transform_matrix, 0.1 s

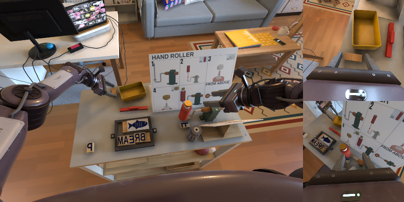R 422 -290 215, 51 44 -74, 64 -77 -1, 54. L 669 132 28, 9 -60 -80, -99 -15 0, 71. Base. Head -8 56. Camera 126 -12 693, 55 -8 -83, -14 -99 0
right matrix: 0.572 0.642 0.510 0.422 0.471 -0.767 0.437 -0.290 0.671 -0.010 -0.741 0.215; gripper: 0.054
left matrix: 0.124 -0.988 0.092 0.669 -0.788 -0.155 -0.596 0.132 0.603 0.001 -0.798 0.028; gripper: 0.071
base: 0.000 0.000 0.000
head: -0.140 0.976

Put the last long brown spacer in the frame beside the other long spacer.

right matrix: 0.572 0.642 0.510 0.421 0.471 -0.767 0.436 -0.291 0.671 -0.009 -0.741 0.215
left matrix: 0.123 -0.988 0.090 0.669 -0.789 -0.152 -0.596 0.132 0.602 0.003 -0.798 0.028; gripper: 0.031
